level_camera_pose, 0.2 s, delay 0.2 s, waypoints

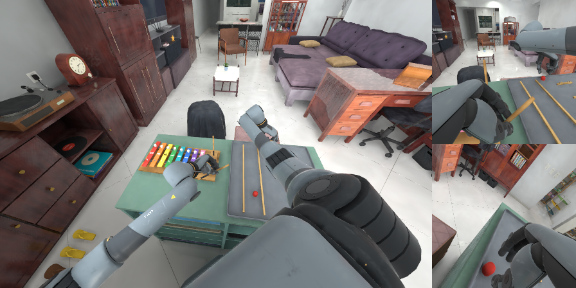R 307 616 621, 0 100 -1, 98 0 -22, 32, tips 17 22 123, 26 71 125, 6 71 124, -13 40 67. L -1 554 371, 59 81 4, 0 5 -100, 4, tips 17 -36 123, 24 -57 124, 6 -56 124, -13 -42 57. Base. Head -32 46. Camera 681, 0 72 70, 100 0 0
R577654405500600499598500478032t500500500i500500500m500500500r500500500 L500639343559581504500505400004t500500500i500500500m500500500r500500500 B500500500 E500500

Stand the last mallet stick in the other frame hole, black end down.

R577654405499600499598501478033r500500499 L497634349580560507503507400000t501491497i500504499m500504498r500501501
